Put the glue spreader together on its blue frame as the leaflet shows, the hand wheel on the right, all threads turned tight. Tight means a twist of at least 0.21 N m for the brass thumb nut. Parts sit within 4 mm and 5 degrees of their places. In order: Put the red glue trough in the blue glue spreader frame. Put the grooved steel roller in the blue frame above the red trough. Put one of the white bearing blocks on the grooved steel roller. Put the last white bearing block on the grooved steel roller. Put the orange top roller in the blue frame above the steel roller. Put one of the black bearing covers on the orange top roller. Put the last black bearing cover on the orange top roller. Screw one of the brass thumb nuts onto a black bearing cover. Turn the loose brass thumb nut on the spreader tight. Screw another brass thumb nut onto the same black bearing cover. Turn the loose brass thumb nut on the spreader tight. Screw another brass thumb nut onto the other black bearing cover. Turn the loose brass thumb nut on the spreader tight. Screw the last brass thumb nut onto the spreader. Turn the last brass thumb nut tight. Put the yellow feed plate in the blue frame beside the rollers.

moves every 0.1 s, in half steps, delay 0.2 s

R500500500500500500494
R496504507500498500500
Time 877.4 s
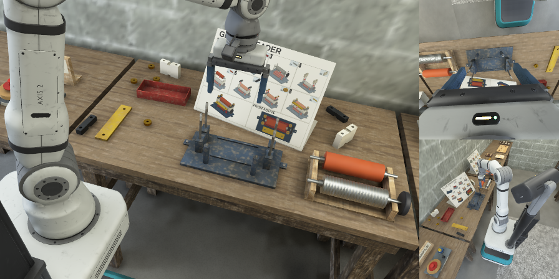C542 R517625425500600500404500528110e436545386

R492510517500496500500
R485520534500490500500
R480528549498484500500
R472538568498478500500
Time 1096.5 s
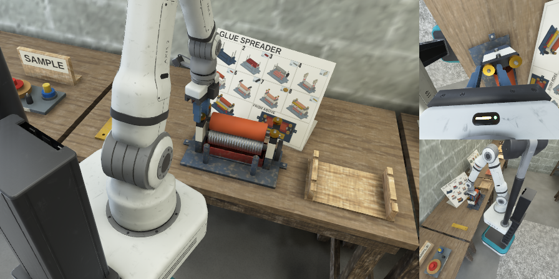C542 R498666455500600500541500591034e480531405

R500498500500382500500
R500500498500380500500
R500500500500380500500
R500500500500380500500
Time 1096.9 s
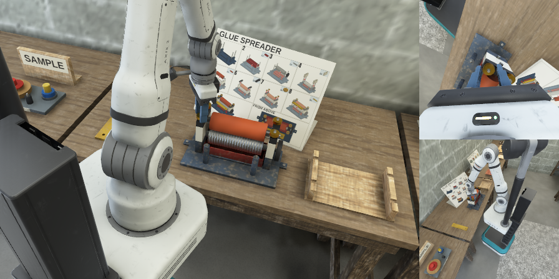C542 R498666455500600500459500591034e480531405

R500500500500380500500
R500500500500380500500
R500500500500380500500
R500500500500380500500
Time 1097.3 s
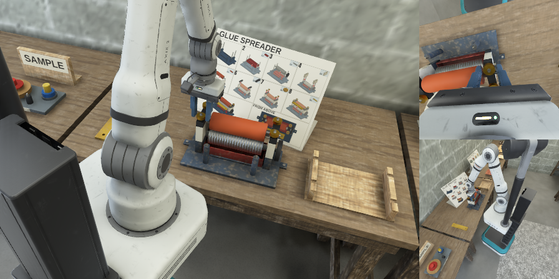C542 R498666455500600500402500519034e480531405

R500500498500380500500
R500498500500380498500
R500498500500380498500
R500500500500380500500
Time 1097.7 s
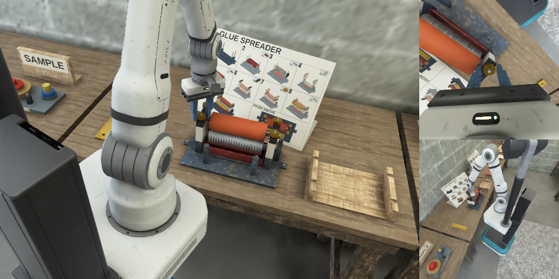C542 R498666455500600500421500439034e480531405

R500500500500380500500
R500500500500382500500
R498500500500380500500
R500500500500380500500
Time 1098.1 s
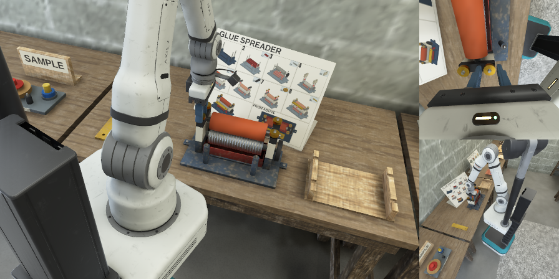C542 R498666455500600500483500401034e480531405

R500500500500388500482
R500500500502426500500
R500500500502468500500
hold
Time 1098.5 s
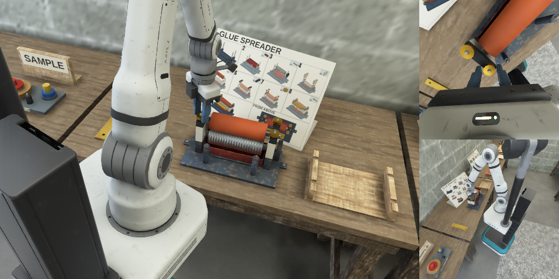C542 R498666455500600499559500419033e480531405

hold
hold
hold
R500498500500548500500
R500498500500594500500
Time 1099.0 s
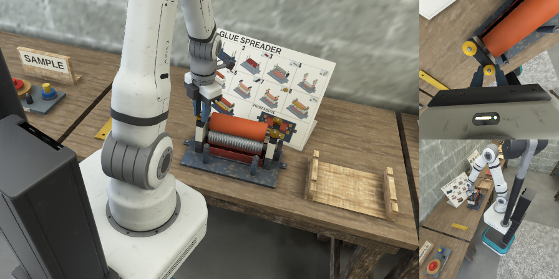C542 R498667454499600500564500423025e480531405

R500498500500618500500
R500498500500620500500
R500498500500620500500
R500498500500620500500
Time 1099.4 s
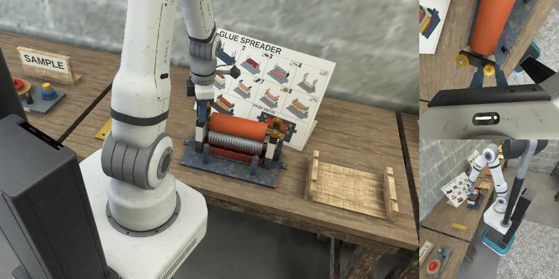C542 R498667455500600500507500400025e480531405

R500500500500620502500
R500500500500620502500
R500500500500620502500
R500500500500620502500
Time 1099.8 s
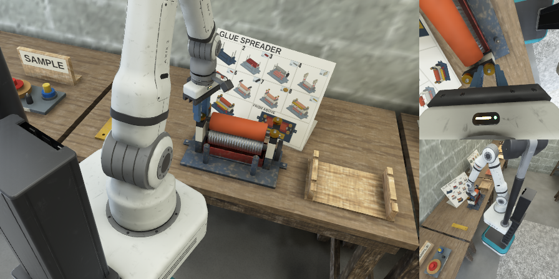C542 R498667455500600500430500429025e480531405

R500500500500620502500
R500500500500620502500
R500500500500620502500
R500500500500620502500
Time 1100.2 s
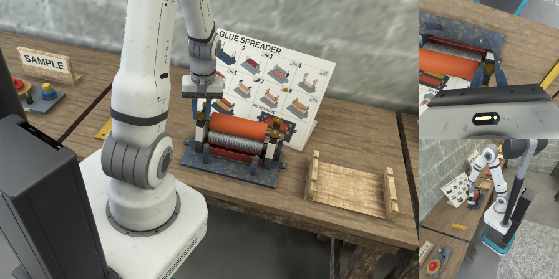C542 R498667455500600500400500506025e480531405

R500500500500620502500
R500500500500620502500
R500500500500620502500
R500500500502620500500
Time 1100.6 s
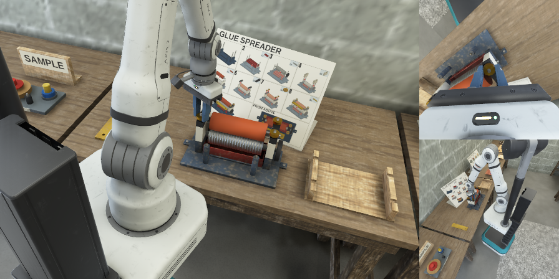C542 R498667455500600500438500579025e480531405

R500500500502620500500
R500500500500620500500
R500500500500620500500
R500500502500620500500
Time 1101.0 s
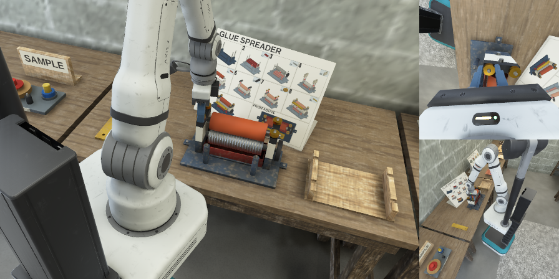C542 R498667454500600500518500598025e480531405

R500500502500620500500
R500500502500620500500
R500500502500620500500
R500500502500612500510
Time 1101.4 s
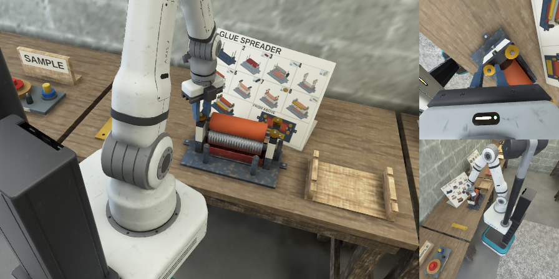C542 R498667454500600500586500551025e480531406

R500500502500574500509
R500500502500524500500
R500500500500458500500
R500498498500408500500
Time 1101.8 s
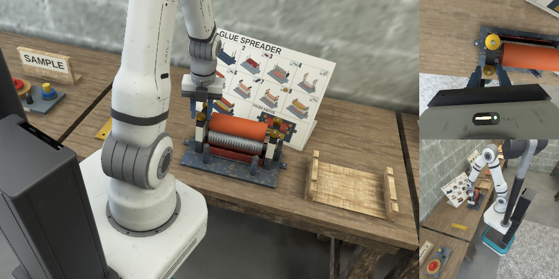C542 R498667455500600500600500491034e480531406

R500498498500382500500
R500500500500376500500
R500500500500376500500
R500500500500376500500
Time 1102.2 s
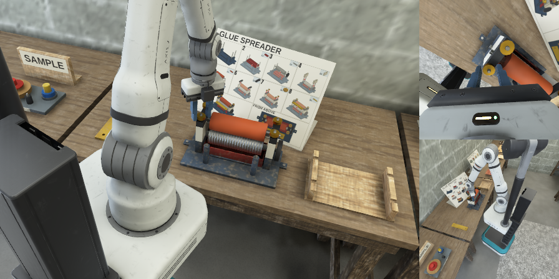C542 R498667455500600500586500551034e480531405

R500500500500376500500
R500500500500376500500
R500500500500376500500
R500500500500376500500
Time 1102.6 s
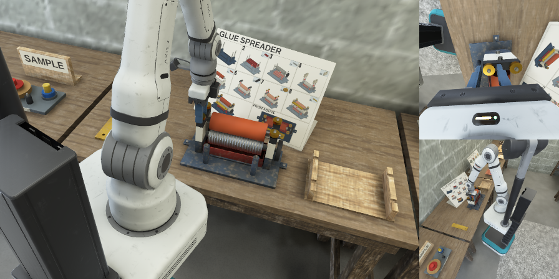C542 R498667455500600500516500599034e480531405

R500500500500376500500
R500500500500378500500
R500498500500378500500
R500498500500376500500
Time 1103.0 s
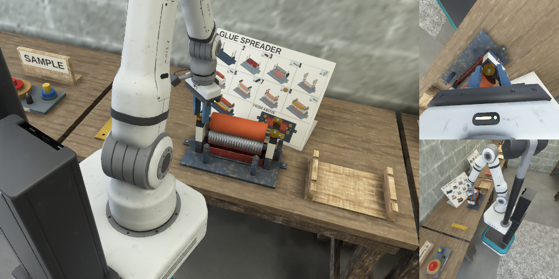C542 R498667455500600500434500575034e480531405

R500500500500376500500
R500500500500376500500
R500500500500376500500
R500500500500384500482
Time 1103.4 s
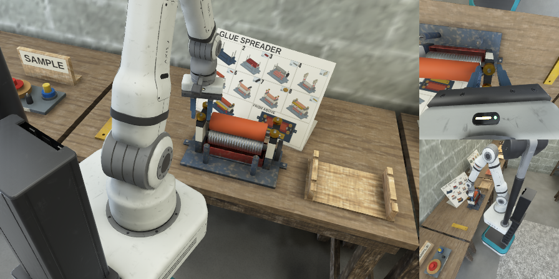C542 R498667455500600500400500499034e480531405

R500500498500424500500
R500500500500468500500
hold
hold
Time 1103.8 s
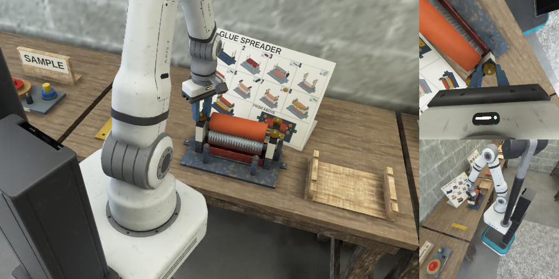C542 R498667455499600500423499437027e480531406

R500498500500500498500
hold
hold
hold
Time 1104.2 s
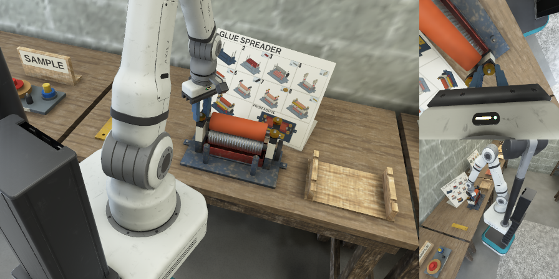C542 R498667455500600500423500436026e480531405

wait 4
R500498500500540500500
R500498500500582500500
R500498500500602500500
R500498500500602500500
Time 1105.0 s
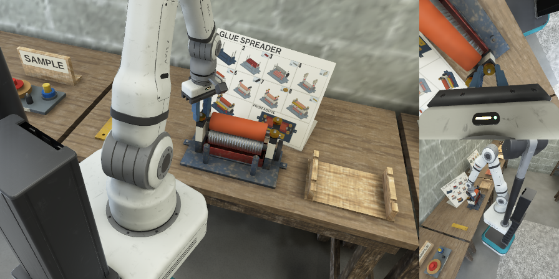C542 R498667455500600500413500451026e480531405

R500498500500602500500
R500498500500604500500
R500498500500604500500
R500498500500604500500
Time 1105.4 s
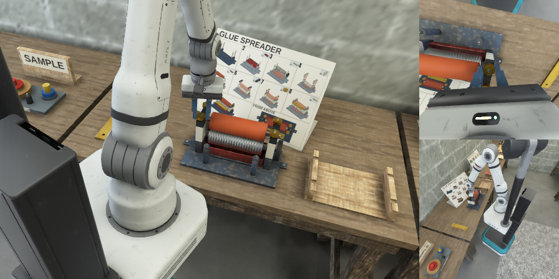C542 R498667455500600500401500512026e480531405

R500498500500604500500
R500498500500600500500
R500498500500584500500
R500498500500566500500
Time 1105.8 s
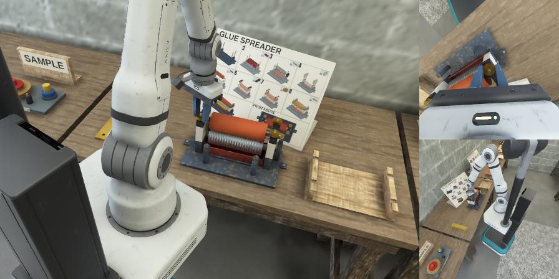C542 R498667455500600500435500576026e480531406

R500498500500556500500
R500498500500554500500
R500498500500552500500
R500498500500552500500
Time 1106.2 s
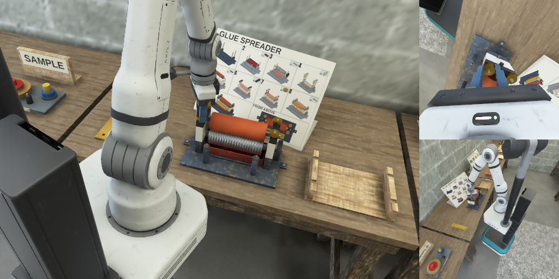C542 R498667455500600500481500598026e480531406

R500498500500554500500
R500498500500554500500
R500498500500554500500
R500498500500554500500
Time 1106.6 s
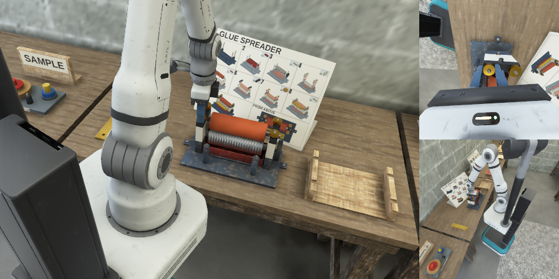C542 R498667454500600500518500598026e480531406

R500498500500554500500
R500498500500552500500
R500500500500482500500
hold
